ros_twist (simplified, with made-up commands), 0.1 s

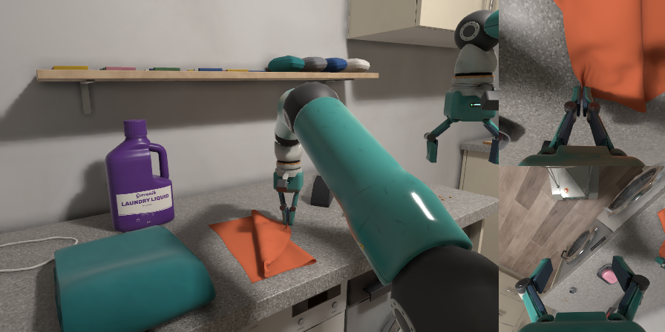R 434 65 212, 0 0 -100, 0 100 0, 96. L 581 411 16, 0 0 -100, 10 100 0, 2. Camera -257 321 356, 95 22 -22, 22 -98 -2

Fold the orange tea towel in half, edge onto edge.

right_twist: {linear: {x: 0.000, y: 0.000, z: 0.000}, angular: {x: 0.00, y: 0.00, z: 0.00}}
right_gripper: {position: 0.096}
left_twist: {linear: {x: -0.027, y: 0.021, z: 0.089}, angular: {x: -0.07, y: -0.11, z: 0.34}}
left_gripper: {position: 0.000}
